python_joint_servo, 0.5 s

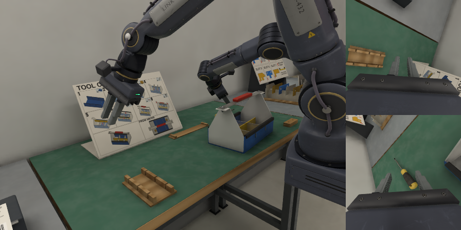R joints -49 87 -67 60 3 67 -37, 610 -138 973, 14 -73 -67, -78 34 -53, 62. L joints 13 16 -22 95 -23 30 -95, 479 528 1067, 39 31 -87, 87 18 46, 19. Torso joints 576. Base. Camera -103 781 1253, 74 -60 -30, -65 -76 -6
right.servo_j([-0.851, 1.516, -1.170, 1.053, 0.049, 1.178, -0.645])
right.gripper.move(0.062)
left.servo_j([0.225, 0.284, -0.381, 1.665, -0.397, 0.515, -1.665])
left.gripper.move(0.019)
torso.move(0.576)
base.move(0.000, 0.000, 0.000)

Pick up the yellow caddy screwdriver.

right.servo_j([-0.737, 1.635, -1.093, 0.849, -0.156, 1.261, -1.077])
